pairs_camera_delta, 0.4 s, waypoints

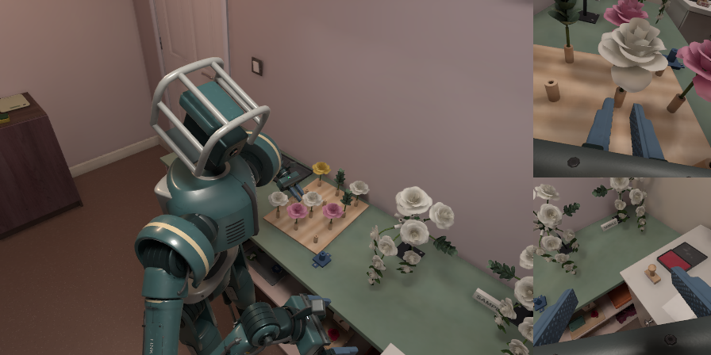R 155 326 783, 80 24 55, 33 58 -74, 110. L 159 92 1626, 57 76 -30, -77 37 -51, 20. Base. Camera 1147, 2 -79 -61

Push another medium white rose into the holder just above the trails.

R: position x=+0 y=+0 z=+0 | L: position x=+41 y=+46 z=-28 rotation rx=+0.1 ry=-0.2 rz=+0.2 | base forward=+0 left=+0 turn_left=+0.0
